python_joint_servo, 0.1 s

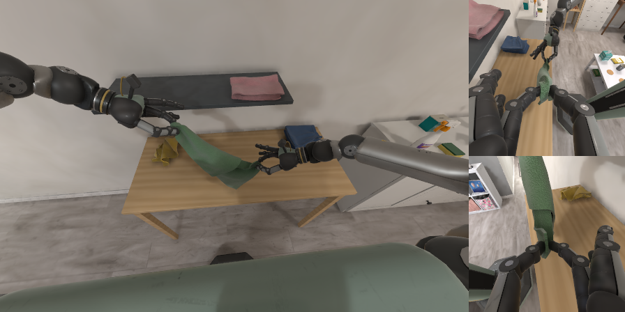R joints 60 73 -84 115 -26 22 143, 477 -148 243, 18 85 -50, 98 -21 0, 0, tips 0 -10 146, 23 86 142, 0 8 148, -23 78 145. L joints 113 66 -104 113 -41 44 160, 490 132 457, -3 -83 -56, -100 3 1, 0, tips 0 10 146, 23 -78 145, 0 -7 148, -23 -78 145. Torso joints 826. Base. Head -6 52. Camera 129 -8 765, 61 -6 -79, -10 -99 0
right.servo_j([1.052, 1.276, -1.461, 2.015, -0.457, 0.376, 2.502])
right.gripper.move(0.000)
right.move_thumb(0.000, -0.010, 0.146)
right.move_index(0.023, 0.086, 0.142)
right.move_middle(0.000, 0.008, 0.148)
right.move_ring(-0.023, 0.078, 0.145)
left.servo_j([1.965, 1.160, -1.816, 1.975, -0.709, 0.768, 2.797])
left.gripper.move(0.000)
left.move_thumb(0.000, 0.010, 0.146)
left.move_index(0.023, -0.078, 0.145)
left.move_middle(0.000, -0.007, 0.148)
left.move_ring(-0.023, -0.078, 0.145)
torso.move(0.826)
base.move(0.000, 0.000, 0.000)
head.move(-0.105, 0.908)

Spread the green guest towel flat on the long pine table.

right.servo_j([0.927, 1.231, -1.481, 1.995, -0.265, 0.339, 2.485])
right.move_thumb(0.000, 0.018, 0.129)
right.move_index(0.023, 0.088, 0.141)
right.move_middle(0.000, -0.033, 0.119)
left.servo_j([1.935, 1.142, -1.768, 1.967, -0.644, 0.784, 2.856])
left.move_thumb(0.000, -0.019, 0.130)
left.move_index(0.023, -0.077, 0.145)
left.move_middle(0.000, 0.033, 0.119)
head.move(-0.103, 0.906)
